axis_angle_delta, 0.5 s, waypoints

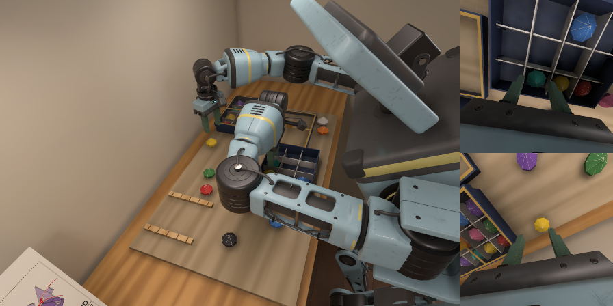R 669 -142 97, 1 0 -100, 28 96 0, 49. L 420 -79 57, -1 0 -100, -1 100 0, 49. Base. Camera 231 609 693, 34 -68 -65, -92 -38 -9

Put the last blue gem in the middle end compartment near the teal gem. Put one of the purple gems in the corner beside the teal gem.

right position: -2.6 1.1 0.7; rotation: 0.00 0.00 -1.00 4.0
left position: -0.8 2.4 2.5; rotation: 0.01 -0.04 -1.00 5.7
base: 0.0 0.0 0.0
